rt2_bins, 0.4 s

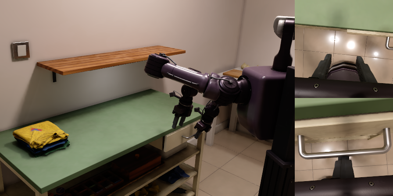R 528 134 692, 31 22 -92, 58 -81 0, 0. L 388 310 841, 14 18 -97, 58 -81 -7, 51. Base. Camera -992 791 1492, 92 -21 -33, -20 -98 4

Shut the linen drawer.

0 134 132 128 128 128 128 255 128 128 128 128 128 128 138 128 128 128
